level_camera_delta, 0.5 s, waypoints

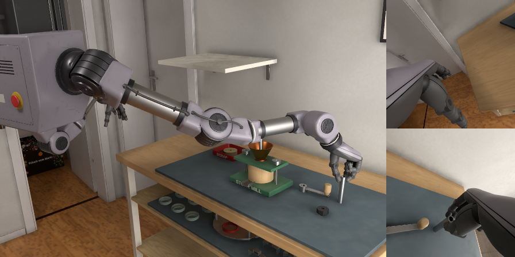R 447 542 1120, 0 100 0, 96 0 28, 10, tips 15 34 124, 22 60 125, 5 60 125, -11 40 61, -27 38 56. L -385 490 1716, 0 100 0, -57 0 -82, 96, tips 15 12 123, 26 -105 124, 5 -106 125, -16 -106 122, -40 -102 103. Base. Camera 641, -2 30 95, 100 5 0

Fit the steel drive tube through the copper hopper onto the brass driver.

R484445510500495500490t501513496i499492498m500494498r500501495l500501497 L500500500 B500500500
